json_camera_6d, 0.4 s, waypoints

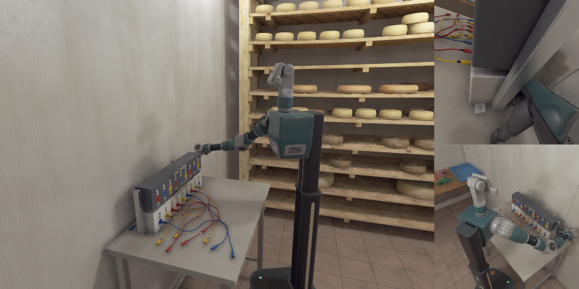R -171 241 1785, 15 99 5, -79 14 -59, 72, tips 15 -12 123, 15 105 124, 6 43 74, -10 40 66, -22 39 59. Base. Camera 733, -2 -96 -27
{"arm": {"position": [-0.171, 0.241, 1.785], "rotation": [0.592, -0.049, -0.804, -0.793, 0.145, -0.592], "gripper": 0.072, "thumb": [0.015, -0.012, 0.123], "index": [0.015, 0.105, 0.124], "middle": [0.006, 0.043, 0.074], "ring": [-0.010, 0.040, 0.066], "little": [-0.022, 0.039, 0.059]}, "base": [0.000, 0.000, 0.000]}

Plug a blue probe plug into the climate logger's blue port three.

{"arm": {"position": [-0.173, 0.243, 1.782], "rotation": [0.604, -0.041, -0.796, -0.785, 0.143, -0.603], "gripper": 0.072, "thumb": [0.015, -0.012, 0.122], "index": [0.015, 0.106, 0.124], "middle": [0.006, 0.043, 0.074], "ring": [-0.010, 0.040, 0.066], "little": [-0.021, 0.039, 0.060]}, "base": [0.000, 0.000, 0.000]}
